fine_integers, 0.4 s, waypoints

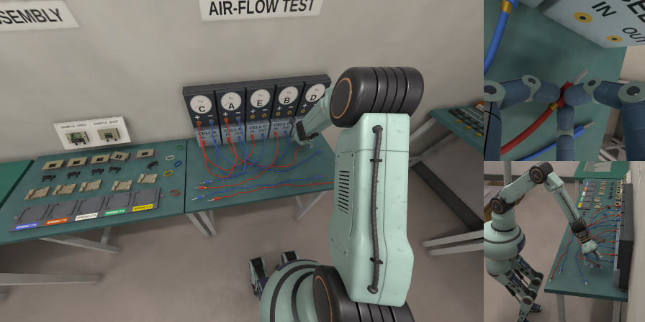R 590 -233 56, 49 -38 -78, -20 -92 33, 9, tips 0 -14 133, 8 4 131, -12 9 133. Base. Head -10 54. Camera 46 197 693, 58 -10 -81, -17 -98 0
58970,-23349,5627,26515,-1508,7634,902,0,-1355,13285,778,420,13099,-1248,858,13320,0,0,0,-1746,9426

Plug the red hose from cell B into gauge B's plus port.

55852,-19696,11124,26553,2306,8042,0,0,-707,12834,528,296,13016,-494,59,12612,10,-3,-1,-1769,9402
